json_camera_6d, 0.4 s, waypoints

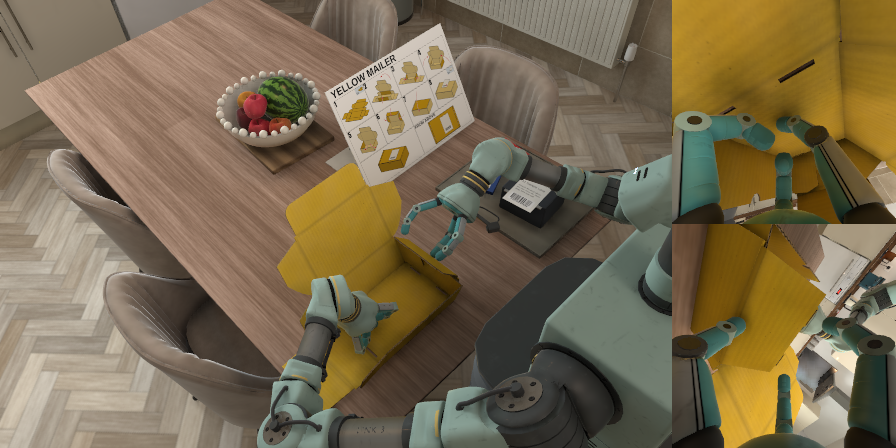R 198 45 1246, -60 80 4, -45 -30 -84, 96, tips 0 -56 147, 49 28 147, -49 28 146. L 83 220 1275, 39 35 85, -68 -52 52, 11, tips 0 -2 145, 17 -10 109, -16 -10 108. Base. Camera 1127, -9 -65 -75
{"right": {"position": [0.198, 0.045, 1.246], "rotation": [0.662, 0.525, -0.535, -0.447, -0.298, -0.844], "gripper": 0.096, "thumb": [0.000, -0.056, 0.147], "index": [0.049, 0.028, 0.147], "middle": [-0.049, 0.028, 0.146]}, "left": {"position": [0.083, 0.220, 1.275], "rotation": [-0.621, 0.783, -0.032, -0.679, -0.517, 0.522], "gripper": 0.011, "thumb": [0.000, -0.002, 0.145], "index": [0.017, -0.010, 0.109], "middle": [-0.016, -0.010, 0.108]}, "base": [0.000, 0.000, 0.000]}

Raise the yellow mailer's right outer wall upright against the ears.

{"right": {"position": [0.201, 0.048, 1.254], "rotation": [0.661, 0.524, -0.537, -0.446, -0.301, -0.843], "gripper": 0.076, "thumb": [0.000, -0.062, 0.147], "index": [0.032, 0.018, 0.139], "middle": [-0.032, 0.019, 0.139]}, "left": {"position": [0.086, 0.233, 1.287], "rotation": [-0.623, 0.781, -0.040, -0.677, -0.513, 0.527], "gripper": 0.027, "thumb": [0.000, 0.026, 0.156], "index": [0.016, -0.010, 0.108], "middle": [-0.016, -0.010, 0.108]}, "base": [0.000, 0.000, 0.000]}
